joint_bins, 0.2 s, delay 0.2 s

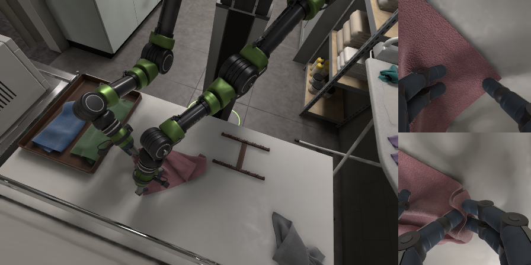R joints 10 28 79 48 -98 111, 642 -213 928, -2 15 -99, -31 -94 -14, 0, tips 0 -11 145, 12 6 147, -12 5 147. L joints -29 49 36 -13 -47 -160, 717 -110 881, 0 0 -100, 97 -25 0, 42, tips 0 30 145, 12 -29 147, -12 -29 147. Torso joints 649. Base. Camera 859 59 1628, -48 -8 -87, -32 94 9

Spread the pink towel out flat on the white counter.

128 128 128 128 128 128 0 128 128 128 128 128 128 128 128 128 128 131 121 127 132 129 86 128 128 128 128 128 128 128 128 128 128 128 128 128
